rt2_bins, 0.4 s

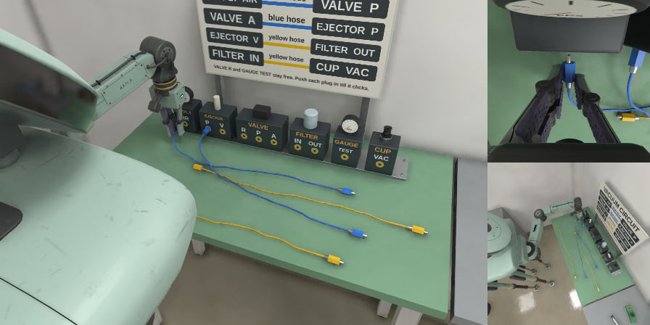R 742 272 54, 4 0 -100, 6 -100 0, 14. Base. Camera 5 -347 699, 67 37 -65, 43 -90 -6

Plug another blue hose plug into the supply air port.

0 128 128 127 128 127 124 255 128 128 128
